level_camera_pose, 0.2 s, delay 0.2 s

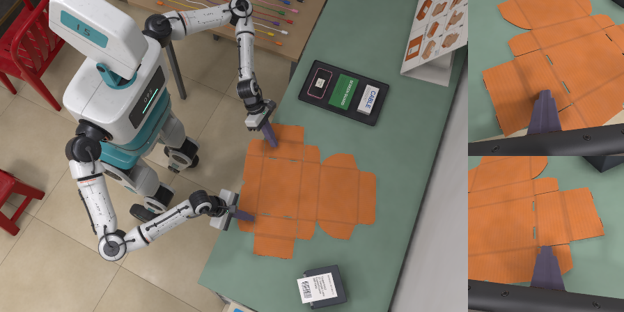R -9 1541 391, 59 81 0, -33 25 -91, 0. L 88 1542 680, 38 81 -45, -47 -25 -85, 0. Base. Camera 2422, -4 93 38, 100 4 0
R498885348559581500467525409000 L522886420538581455453475415000 B500500500

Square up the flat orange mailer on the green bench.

R482887356558582501466525409000 L517887424537582456453476415000
